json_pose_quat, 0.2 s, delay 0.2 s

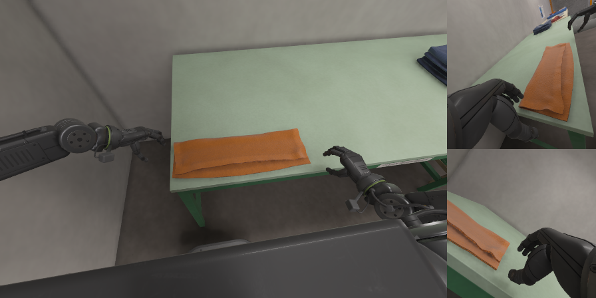R 341 -385 868, 56 13 -82, 83 0 56, 36, tips 13 15 104, 18 63 105, 3 63 105, -10 64 102, -23 66 92. L 449 162 895, -11 -26 -96, -69 72 -11, 58, tips 13 -4 105, 18 -74 105, 4 -74 105, -11 -75 102, -22 -74 92. Base. Head -9 57. Camera 121 -11 1369, 53 -8 -84, -15 -99 0
{"right": {"position": [0.341, -0.385, 0.868], "rotation": [0.162, 0.662, 0.687, 0.252], "gripper": 0.036, "thumb": [0.013, 0.015, 0.104], "index": [0.018, 0.063, 0.105], "middle": [0.003, 0.063, 0.105], "ring": [-0.010, 0.064, 0.102], "little": [-0.023, 0.066, 0.092]}, "left": {"position": [0.449, 0.162, 0.895], "rotation": [0.101, 0.362, -0.921, 0.102], "gripper": 0.058, "thumb": [0.013, -0.004, 0.105], "index": [0.018, -0.074, 0.105], "middle": [0.004, -0.074, 0.105], "ring": [-0.011, -0.075, 0.102], "little": [-0.022, -0.074, 0.092]}, "base": [0.000, 0.000, 0.000], "head": [-0.150, 0.998]}

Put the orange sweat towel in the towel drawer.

{"right": {"middle": [0.004, 0.063, 0.105]}, "left": {"position": [0.455, 0.148, 0.888], "rotation": [0.092, 0.240, -0.965, 0.060], "index": [0.017, -0.074, 0.105], "little": [-0.023, -0.077, 0.091]}, "head": [-0.148, 0.996]}
